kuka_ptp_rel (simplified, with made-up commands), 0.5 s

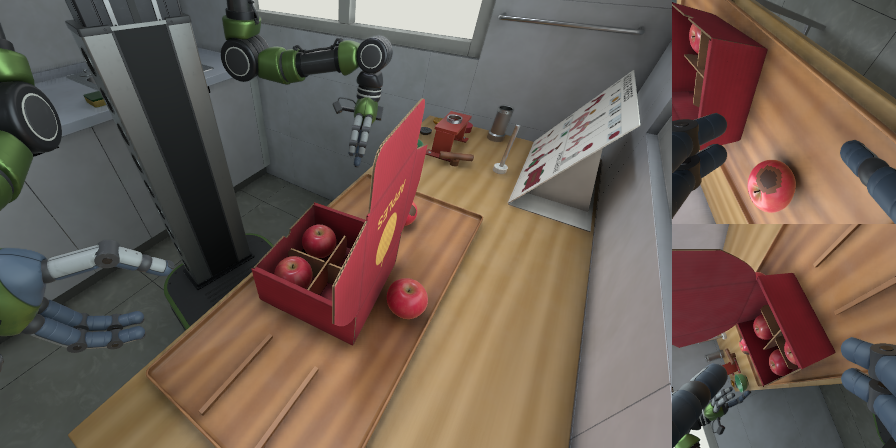R joints 31 18 73 95 -104 92, 573 -268 221, 24 77 -59, -17 -56 -81, 79, tips 0 -49 146, 12 47 147, -12 47 146. L joints 29 -12 114 7 -105 -81, 402 269 123, 39 -61 -69, -45 53 -72, 78, tips 0 48 145, 12 -47 147, -12 -47 146. Torso joints 706. Base. Camera 877 -252 528, -54 51 -67, 68 73 1

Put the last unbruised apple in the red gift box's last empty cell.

R: PTP_REL {A1 0.09, A2 0.12, A3 -0.27, A4 0.03, A5 -0.10, A6 -0.10}
R: GRIP(78.4)
L: PTP_REL {A1 -0.19, A2 -0.05, A3 0.11, A4 -0.05, A5 -0.01, A6 0.18}
L: GRIP(77.7)
SET_base({forward 27.3, left 150.5, turn_left -15.71})
